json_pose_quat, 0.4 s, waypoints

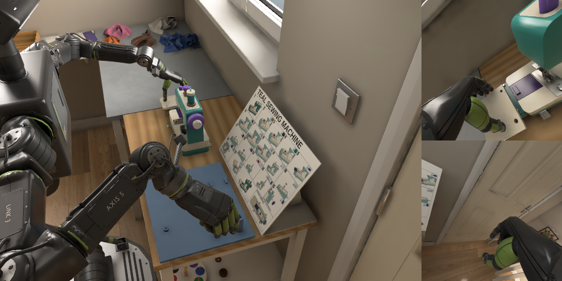R 410 -434 291, 14 -10 -98, 81 -56 17, 23, tips 15 20 124, 15 73 125, 7 44 74, -10 40 66, -22 39 59. L 491 414 85, -1 -5 -100, -100 -1 1, 77, tips 15 0 125, 21 -91 127, 4 -93 127, -13 -95 123, -28 -93 108. Base. Camera 259 -878 930, 22 73 -64, 95 -30 -1
{"right": {"position": [0.410, -0.434, 0.291], "rotation": [0.076, 0.883, 0.461, 0.041], "gripper": 0.023, "thumb": [0.015, 0.020, 0.124], "index": [0.015, 0.073, 0.125], "middle": [0.007, 0.044, 0.074], "ring": [-0.010, 0.040, 0.066], "little": [-0.022, 0.039, 0.059]}, "left": {"position": [0.491, 0.414, 0.085], "rotation": [0.020, 0.711, -0.703, 0.014], "gripper": 0.077, "thumb": [0.015, 0.000, 0.125], "index": [0.021, -0.091, 0.127], "middle": [0.004, -0.093, 0.127], "ring": [-0.013, -0.095, 0.123], "little": [-0.028, -0.093, 0.108]}, "base": [0.000, 0.000, 0.000]}

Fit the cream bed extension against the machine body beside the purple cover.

{"right": {"position": [0.410, -0.435, 0.291], "rotation": [0.077, 0.883, 0.461, 0.042], "little": [-0.021, 0.040, 0.059]}, "left": {"position": [0.481, 0.419, 0.090], "rotation": [0.040, 0.716, -0.696, 0.033], "gripper": 0.096, "thumb": [0.013, 0.027, 0.114], "index": [0.021, -0.121, 0.115], "middle": [0.004, -0.121, 0.116], "ring": [-0.013, -0.122, 0.112], "little": [-0.028, -0.118, 0.091]}}
